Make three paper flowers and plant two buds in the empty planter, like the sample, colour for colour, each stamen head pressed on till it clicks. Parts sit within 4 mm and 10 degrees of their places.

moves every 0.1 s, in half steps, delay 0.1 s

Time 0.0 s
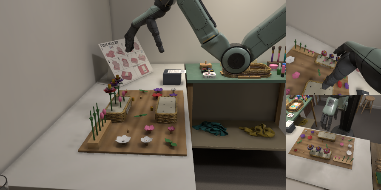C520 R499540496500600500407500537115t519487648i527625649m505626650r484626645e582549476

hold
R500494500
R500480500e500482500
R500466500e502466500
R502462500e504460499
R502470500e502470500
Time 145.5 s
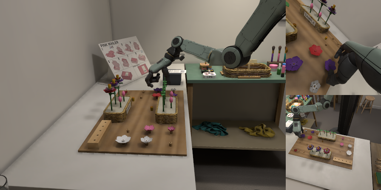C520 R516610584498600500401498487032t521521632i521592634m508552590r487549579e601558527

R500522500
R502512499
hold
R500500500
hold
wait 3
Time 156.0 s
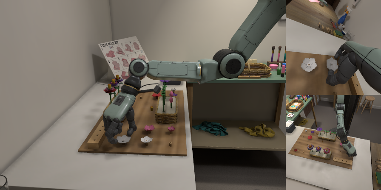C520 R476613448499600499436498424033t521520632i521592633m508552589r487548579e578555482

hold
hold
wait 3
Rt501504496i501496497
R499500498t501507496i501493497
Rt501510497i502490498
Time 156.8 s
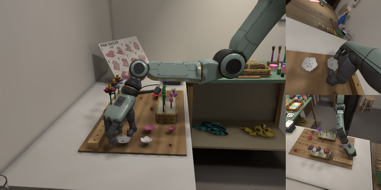C520 R476614448499600499436498424028t522524629i522589631m508552589r487548579e578555482

Rt500510499
Rt499500501i500498500
Rt499498501i500498498m500500499r500500499
Rt500498501i500497498m500500496r500500497
Rt501502498i501495499r500500496
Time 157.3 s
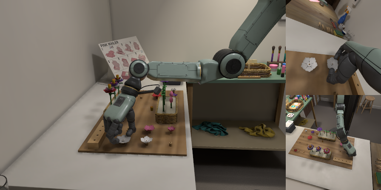C520 R476614448499600499436498424025t521524630i523584630m508553588r487549578e578555482

Ri500497500m500500496
Rm500500497r500501497
Ri500496499m500500497
hold
R500496500r500500499
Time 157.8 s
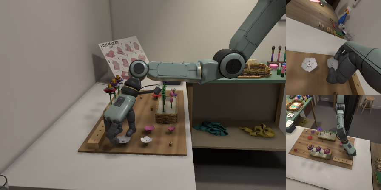C520 R476614448499600499436498424023t522526629i522585631m508553583r487550574e578555482

R500488500
R501480502500502500500
R503472505500506500500
R510460515500512500500
R521442534500520500500
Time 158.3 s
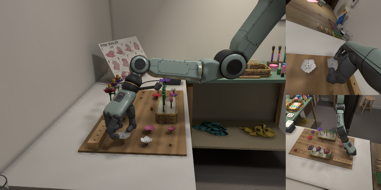C520 R477607450499600499432498427023t522526629i522584631m508553583r487549573e580557483

R534434552500526500500
R542436563500530500500
R545442571500530500500
R546444575500530497500
R548448579500532497500
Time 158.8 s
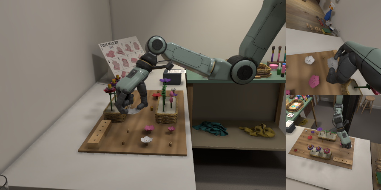C520 R488590467497600499414497448023t522526629i522584631m508553583r487549573e593564487

R548452579500532497500
R551456579500530497500
R550458582502530499500
R550460582502532499500
R551462584500532497500
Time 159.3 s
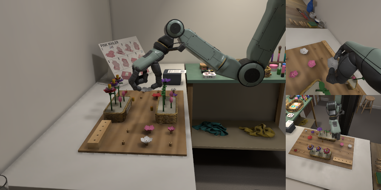C520 R502577489497600499403497476023t522526629i522584631m508553583r487549573e603567491

R553464585500530497500
R553468585502530499500
R551476584502530499500
R549484580500530497500
R539494566500524497500
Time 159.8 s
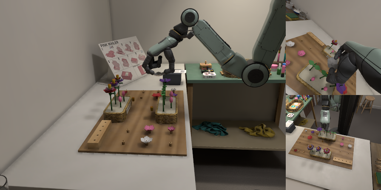C520 R516569512497600499400497505023t522526629i522584631m508553583r487549573e610569495

R525510543503516498500
R514516524503510498500
hold
hold
hold
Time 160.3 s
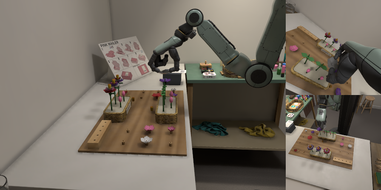C520 R520571518498600501401498514023t522526629i522584631m508553583r487549573e613570495

hold
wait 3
R499508491
R498516480
R498522472
R498524472
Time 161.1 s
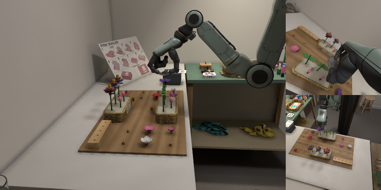C520 R520573515498600501401498514023t522526629i522584631m508553583r487549573e615570493

R497522482
R498520494
R499518498
R500516500
R501516502
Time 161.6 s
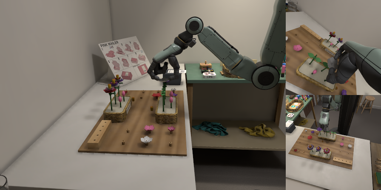C520 R519579512498600501401498513023t522526629i522584631m508553583r487549573e619571492

R502518503
R501520504
R501518504
R501512502
R500504500
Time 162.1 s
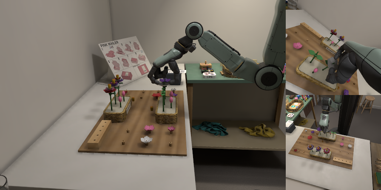C520 R519584513498600501401498513023t522526629i522584631m508553583r487549573e621571491

hold
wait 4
Rt500501500i500498499
Rt499500500i500499500
Rt500499500i500501500
hold
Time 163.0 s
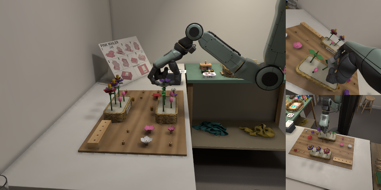C520 R519584513498600501401498513023t522526629i522584631m508553583r487549573e621571491

Rt500498500i500502500
Rt500498500
Rt499495504i499506500m500500501r500500501
Ri499506502m500500504r500499503
Rt499497502m500500505r500499505
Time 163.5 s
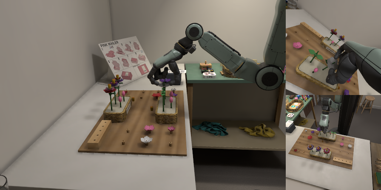C520 R519584513498600501401498513029t522522631i522589631m508553583r487549574e621571491

Rm500500505
R500490500r500500503
R500472500m500500502
R499462506500498500500
R498462518500494500500r500500501
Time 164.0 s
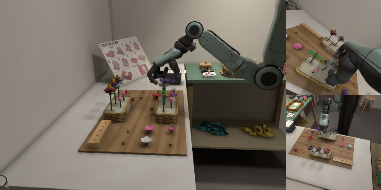C520 R519580513498600501401498513033t521520632i521592633m508552589r487548579e619571492

R494470543499486498500
R490484576499476498500
R487500597500470500500
R486514605500468500500
R488526604500468500500
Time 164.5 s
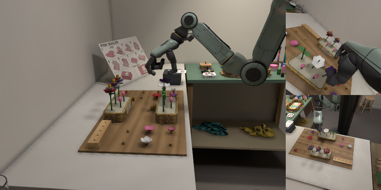C520 R517576531498600500400498493033t521520632i521592633m508552589r487548580e608567504

R490538600500468500500
R490550590500468500500
R489564578501470502500
R492576565501470502500
R494586548500470500500
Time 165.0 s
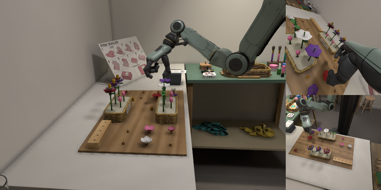C520 R514590556498600499407498463033t521520632i521592633m508552589r487548580e600561519

R496582529503474500500
R499566516503480500500
R501542504501488502500
hold
hold
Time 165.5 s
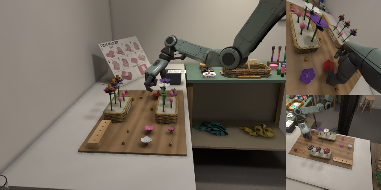C520 R513607562498600498416498446033t521520632i521592633m508552589r487548580e598558524

R499500498502500499500
hold
hold
hold
hold
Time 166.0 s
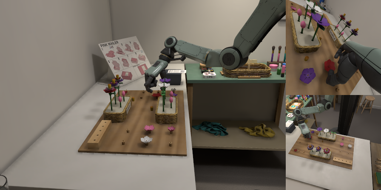C520 R513607562499600499416498446033t521520632i521592633m508552589r487548580e598558523

R500514500
R498530501
R498532501
R500522500
R502512499
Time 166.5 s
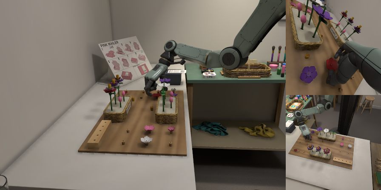C520 R513613562499600499416498446033t521520632i521592633m508552589r487548580e598558523

hold
hold
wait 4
Rt501504497i501496497
Rt501508497i501493497
Rt501510498i501490498
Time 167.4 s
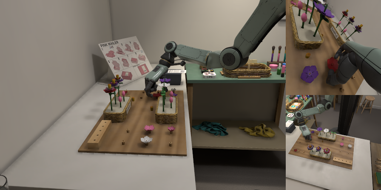C520 R513614562499600499416498446027t522524630i522588631m508552589r487548580e598558523

Rt501510499i501494499
Rt499497501i500500499
Rt499498500i500498498m500500498r500500498
Rm500500496r500500496
Rt501501498i501496500
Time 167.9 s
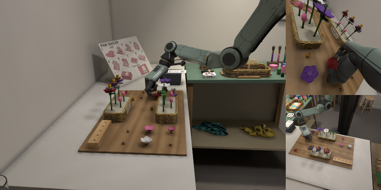C520 R513614562499600499416498446025t521524630i523585630m508552587r487548578e598558523

R500496500t501502498i500497500m500500496r500500497
R501488502m500500497r500501497
R500478500
R499470498500504500500
R501452494500510500500m500500499
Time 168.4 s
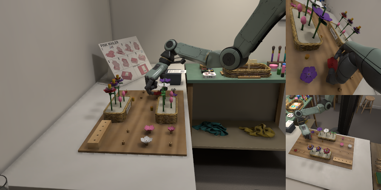C520 R513609562499600499415498447025t522525629i522585631m508552583r487549574e598558523

R502428489500518500500
R501412477500522500500
R502408464498524501500
R504412451498524501500
R504420436499524498500
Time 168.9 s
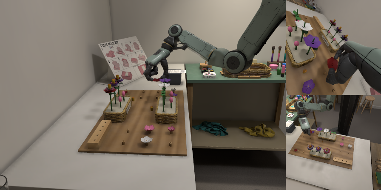C520 R513586554497600500406497465025t522525629i522585631m508553582r487549574e601562517

R505430423499524498500
R506442415499524498500
R506452408499524498500
R505462403499524498500
R507472402498524501500
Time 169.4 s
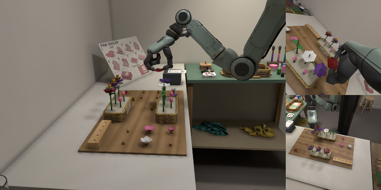C520 R515571530498600500401498488025t522525629i522585631m508553582r487549574e605566504

R508480399498524501500
R508490399499522498500
R507500402499522498500
R506508418500518500500
R504516443498512501500
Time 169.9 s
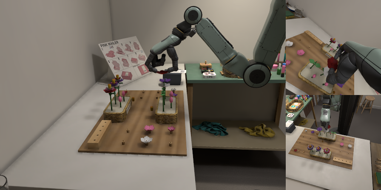C520 R517569504498600501401498510025t522525629i522585631m508553582r487549574e611570492

R504516471498508501500
R501508492
hold
hold
R500500500
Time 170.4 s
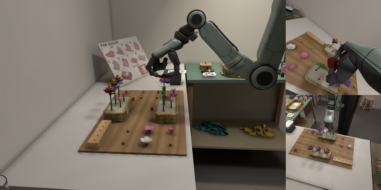C520 R517571500497600500401497514025t522525629i522585631m508553582r487549574e614570490

hold
hold
R500500500
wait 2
R498510487
R496522476
R496528473
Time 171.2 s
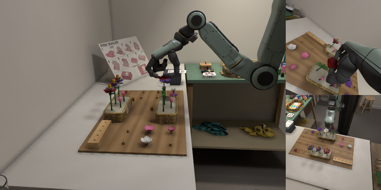C520 R517573498498600500401498513025t522525629i522585631m508553582r487549574e615570489

R497528478
R498524487
R500520497
R500518500
R500520500
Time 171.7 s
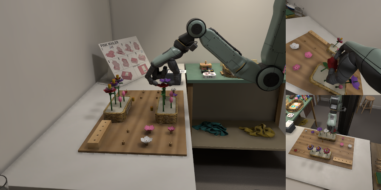C520 R516580495498600500401498513025t522525629i522585631m508553582r487549574e619571488

R500522500
R500522500
R500514500
hold
hold
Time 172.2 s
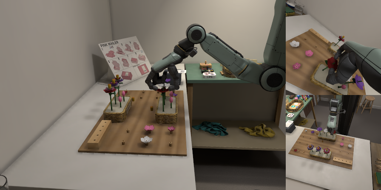C520 R516584495497600500401497513025t522525629i522585631m508553582r487549574e622572488

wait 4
Ri500498500
Rt501500500i500499500
Rt500499500i500501500
hold
Rt499498500i500502500
Rt499496503i499505500m500500502r500500502
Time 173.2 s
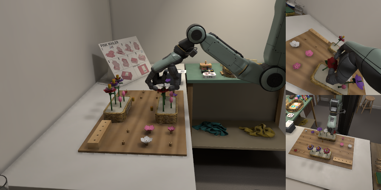C520 R516584495497600500401497513026t522524629i522585631m508553582r487549574e622572488

Rt498496505i499506503m500500505r500499504
Rt499498503m500500506r500499505
hold
Rr500500502
R500490500m500500501
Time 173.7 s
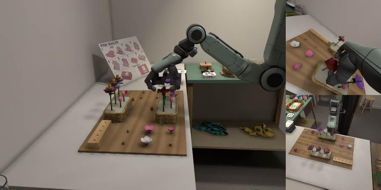C520 R516584495497600500401497513033t521520633i521592634m508552588r487548579e622572488

R500472500r500500501
R500462500
R500460500m500500501
R500470500
R500486500
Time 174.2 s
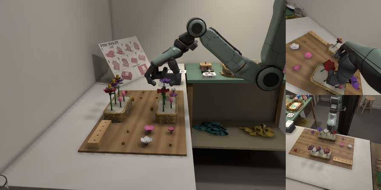C520 R516576494497600500401497513032t521520632i521592634m508552589r487548580e617571488

hold
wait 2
Rt500500501i500501502m500500501
Rt501494507i501509509m499501513
Rt502483514i503521515m498516539
Rt498473514i505528512m499551555
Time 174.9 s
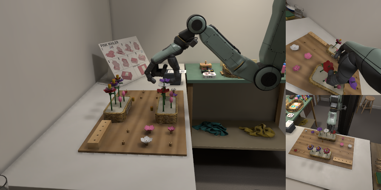C520 R517575494497600500401497513038t521517637i522598640m508552597r487548580e617571489

Rt497474508i508522506m501567545
Rt499483501i507511501m502551520
Rt500493499i504503500m502530503
Ri502501500m501512500
Rt499499500m500507500
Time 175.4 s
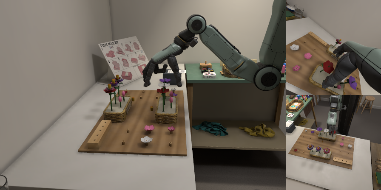C520 R517575494497600500401497513115t520488648i530624650m508621650r487548580e617571489

hold
hold
R497492492500502500500t500506501i500496501m500498500
R492484481500504500500t500510501i500492501m500495500
R485494462500506500500t500511501i500490501m500491500
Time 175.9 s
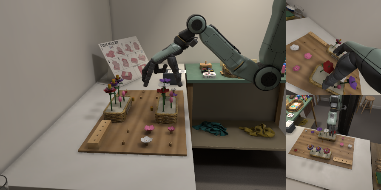C520 R516574493497600500401497515114t519490648i531623650m508624650r487548580e615570488

R481510445500508500500t500510500i500490500m500490500
R478520437501508502500t500510500i500490500m500489500
R478524437501508502500t500511500i500490500m500489500
R477530440500508500500t500511500i500490500m500489500
R477534440498508501500t500511500i500490500m500489500
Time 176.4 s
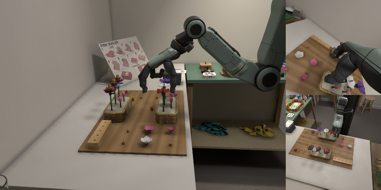C520 R510578478497600501402497522081t519507649i531606650m508608650r487548580e613570484

R477536440500510503500t500511500i500490500m500489500
R480536441500510503500t500509500i500490500m500489500
R479538442500508503500t500509500i500489500m500489500
R477538443500508503500t500499500i500498500m500499500
R480540443500508500500t500505499i500497499m500497499r500500498
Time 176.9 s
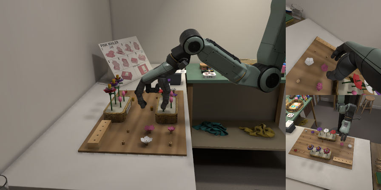C520 R504588462496600502405496530050t519522649i531590650m508591650r487548580e610569479

R481542445500508500500t500499500i500498500m500498500r499500500
R480544448500508503500t500504500m500495500r500500501
R483544451500508503500t500501500i500499500m500500501r500500501
R488538462498508501500t500507499i500497499m500498499r500500499
R490530475t500499500i500499500m501500500r499500500
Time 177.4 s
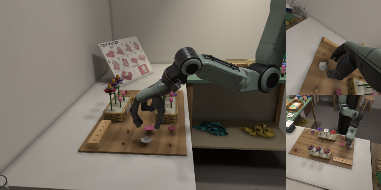C520 R499600447496600502408495538046t519524649i531588650m508589650r487548580e606567473

R496518488500502500500t500502500i500498500m500497500r500500499
Rt500498500i500501500m500499500r500500501
Rm500499500
Rt500499500
hold
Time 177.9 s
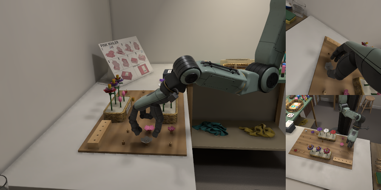C520 R498603445496600502408495540044t519524648i531588650m509587650r486548580e605567472

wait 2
R500516500
R500532500
R500532500
R500524500
R501514502500500503500
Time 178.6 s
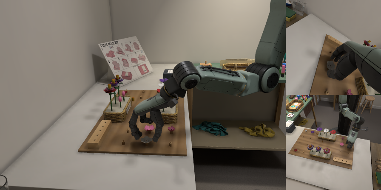C520 R498609445496600502408495540044t519524648i531588650m509587650r486548580e606567473

R501504502
hold
hold
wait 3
Rt500503500i500497500m500497500
R499500498t500504500i500496500m500495500
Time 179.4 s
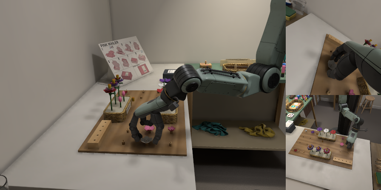C520 R498610445495600502408494540043t519525648i531587650m509587650r486548580e607568473

Rt500504500i500496500
Rt500504500i500496500m500496500
hold
Rt500501500i500501500m500499500r500500499
Ri500501500r500500498
Rt500502500i500499500m500498500r500500497
Rr500500497
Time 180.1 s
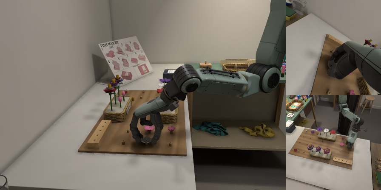C520 R498610445495600502408494540035t519528649i531583650m509583650r486548578e607568473

Ri500499500
Rt500503500i500499500m500498499
hold
R500496500m500497499r500501499
R500488500
R501478502
